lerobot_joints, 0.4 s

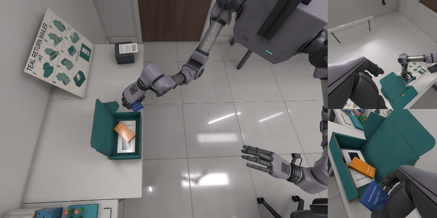R joints 36 -6 90 -22 -91 9, 621 -286 918, -4 -13 -99, 96 -29 0, 49, tips 15 15 124, 23 79 126, 5 79 126, -13 75 122, -34 73 109. L joints 14 50 104 132 -60 -65, 499 248 1013, 28 -77 -58, -20 54 -82, 96, tips 15 12 123, 25 -101 126, 5 -106 125, -16 -106 121, -40 -101 104. Torso joints 382. Base. Camera 809 46 1667, -32 -25 -91, -67 74 3
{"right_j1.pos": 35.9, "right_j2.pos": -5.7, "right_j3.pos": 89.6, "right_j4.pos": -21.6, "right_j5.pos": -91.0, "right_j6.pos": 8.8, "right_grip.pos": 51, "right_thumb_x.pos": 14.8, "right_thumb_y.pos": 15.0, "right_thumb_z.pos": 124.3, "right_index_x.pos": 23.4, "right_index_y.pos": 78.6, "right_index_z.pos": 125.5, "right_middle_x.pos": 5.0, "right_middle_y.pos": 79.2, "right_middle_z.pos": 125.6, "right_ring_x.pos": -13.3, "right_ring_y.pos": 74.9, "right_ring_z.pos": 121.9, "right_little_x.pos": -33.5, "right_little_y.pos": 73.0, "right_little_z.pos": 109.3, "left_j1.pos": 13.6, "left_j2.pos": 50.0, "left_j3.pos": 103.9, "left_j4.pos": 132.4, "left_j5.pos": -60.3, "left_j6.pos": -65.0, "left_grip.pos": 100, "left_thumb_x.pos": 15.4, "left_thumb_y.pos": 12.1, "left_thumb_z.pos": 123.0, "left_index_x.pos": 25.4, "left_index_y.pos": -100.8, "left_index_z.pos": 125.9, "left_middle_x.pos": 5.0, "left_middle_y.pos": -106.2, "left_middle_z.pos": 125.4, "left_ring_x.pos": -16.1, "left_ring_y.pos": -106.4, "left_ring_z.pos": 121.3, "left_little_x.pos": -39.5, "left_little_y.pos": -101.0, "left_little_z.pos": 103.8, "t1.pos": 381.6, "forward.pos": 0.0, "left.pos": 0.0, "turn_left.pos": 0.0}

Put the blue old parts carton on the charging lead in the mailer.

{"right_j1.pos": 46.3, "right_j2.pos": -11.5, "right_j3.pos": 65.9, "right_j4.pos": -31.0, "right_j5.pos": -81.8, "right_j6.pos": 21.7, "right_grip.pos": 35, "right_thumb_x.pos": 16.8, "right_thumb_y.pos": 38.2, "right_thumb_z.pos": 119.5, "right_index_x.pos": 22.4, "right_index_y.pos": 65.1, "right_index_z.pos": 123.5, "right_middle_x.pos": 5.0, "right_middle_y.pos": 71.1, "right_middle_z.pos": 123.6, "right_ring_x.pos": -13.3, "right_ring_y.pos": 72.7, "right_ring_z.pos": 121.5, "right_little_x.pos": -33.3, "right_little_y.pos": 72.8, "right_little_z.pos": 109.3, "left_j1.pos": 13.6, "left_j2.pos": 50.0, "left_j3.pos": 103.9, "left_j4.pos": 132.5, "left_j5.pos": -60.3, "left_j6.pos": -65.1, "left_grip.pos": 100, "left_thumb_x.pos": 15.5, "left_thumb_y.pos": 12.3, "left_thumb_z.pos": 123.3, "left_index_x.pos": 25.7, "left_index_y.pos": -105.3, "left_index_z.pos": 124.2, "left_middle_x.pos": 5.0, "left_middle_y.pos": -105.8, "left_middle_z.pos": 125.7, "left_ring_x.pos": -15.7, "left_ring_y.pos": -106.6, "left_ring_z.pos": 121.2, "left_little_x.pos": -39.1, "left_little_y.pos": -101.4, "left_little_z.pos": 103.4, "t1.pos": 381.6, "forward.pos": 0.0, "left.pos": 0.1, "turn_left.pos": 0.0}
